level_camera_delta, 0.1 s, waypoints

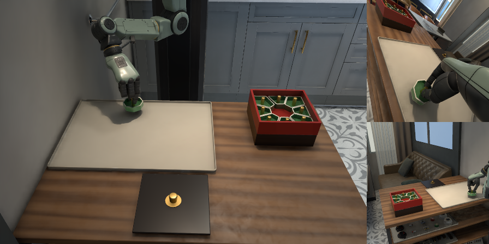R -188 638 953, 3 100 -5, 54 -6 -84, 0, tips 20 43 149, 21 70 151, 8 52 82, -13 49 73. Camera 707, 0 62 79, 100 0 0

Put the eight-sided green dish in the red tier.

R581473469499509500501t501507497i501491498m500500494r500501497
